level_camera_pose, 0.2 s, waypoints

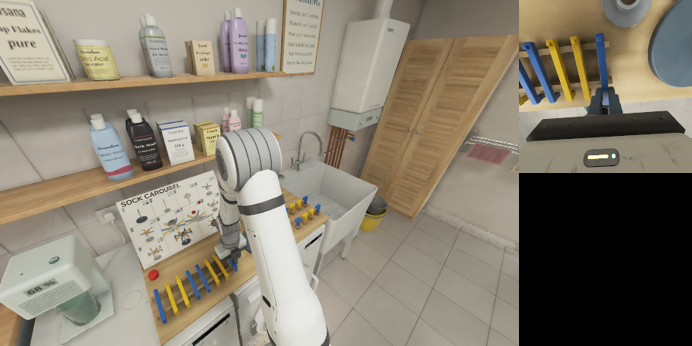R -105 698 449, 0 100 0, 80 0 60, 11. Base. Camera 1658, 0 52 85, 100 0 0
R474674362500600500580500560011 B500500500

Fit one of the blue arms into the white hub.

R478662360499600502587500550000
